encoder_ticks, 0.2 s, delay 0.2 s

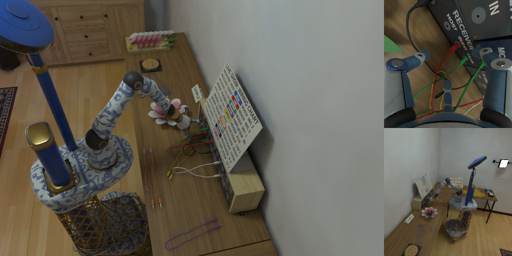R joints -12 39 -8 114 61 -13 25, 622 -10 91, 57 -21 -79, 6 -95 29, 92, tips 0 -48 147, 51 29 147, -48 27 147. Torso joints 581. Base. Camera -64 -997 1430, 38 56 -74, 86 -52 5
1910,2491,1958,3343,2740,1902,2332,92,0,-48,147,51,29,147,-48,27,147,581,0,0,2048

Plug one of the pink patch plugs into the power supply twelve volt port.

1778,2359,1838,3426,3191,1950,1912,81,0,-48,147,42,24,147,-42,25,147,580,0,0,2048
